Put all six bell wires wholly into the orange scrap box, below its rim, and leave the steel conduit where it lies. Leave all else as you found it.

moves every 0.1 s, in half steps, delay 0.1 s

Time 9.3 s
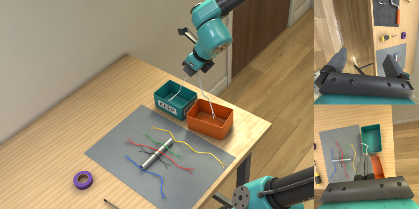C544 R501715504457585529562505578000 L508731364435575506455455577094

R542542466502498500500
R552518458502498500500
R560494456502496502500
R560478458504496502500
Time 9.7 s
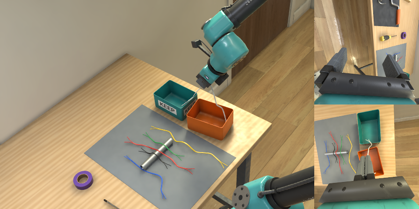C544 R512723496455585529560504580000 L508731364435575506455455577094

R562472458504496502500
R556478458502496500500
R532500470498494494500
R504526482496494490500
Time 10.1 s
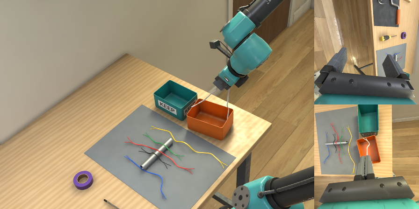C544 R524718487453583529557504582000 L508731364435575506455455577094

R478548496494494486500
R464554504490496486500
R464558508490496486500
R474558508492496486500
